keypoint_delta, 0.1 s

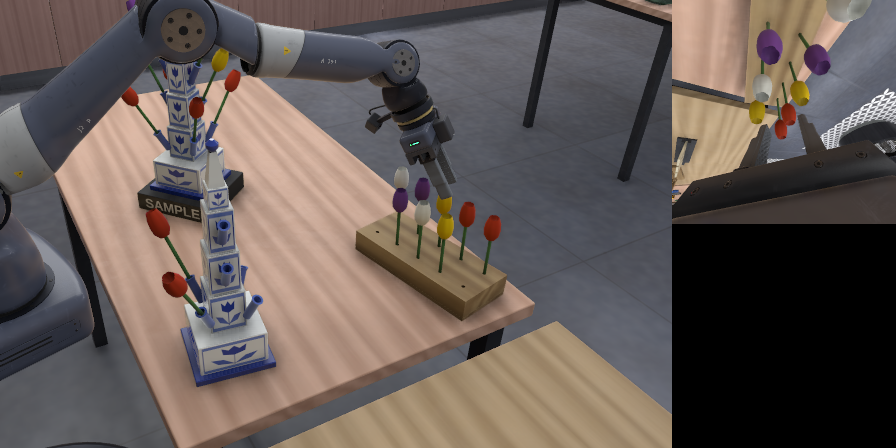R 205 562 969, 48 87 -15, 29 0 96, 41. Base. Camera 759, 2 56 83, 100 -3 0

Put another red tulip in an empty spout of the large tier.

R516508500501500503500500503 B500500500
